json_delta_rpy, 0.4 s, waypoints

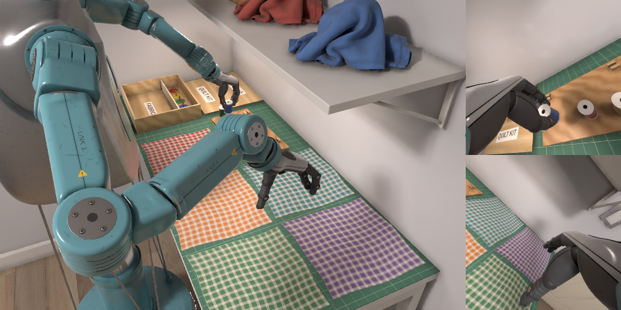R 383 -403 1030, 0 0 -100, 100 0 0, 96, tips 15 -12 123, 21 106 124, 4 106 125. L 526 224 904, 1 0 -100, -94 -34 -1, 23, tips 15 -25 124, 21 -61 126, 4 -65 125. Base. Camera 53 -920 1587, 31 74 -59, 91 -41 -4

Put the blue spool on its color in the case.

{"right": {"position": {"x": -0.2, "y": 0.1, "z": 0.1}}, "left": {"position": {"x": -22.2, "y": 49.2, "z": 13.1}, "rotation": {"roll": -0.3, "pitch": 0.5, "yaw": 8.1}, "grip": 0.08, "thumb": {"thumb_x": 1.0, "thumb_y": -12.0, "thumb_z": -3.0}, "index": {"index_x": -1.0, "index_y": 9.0, "index_z": -3.0}, "middle": {"middle_x": 0.1, "middle_y": 1.9, "middle_z": -0.7}}}
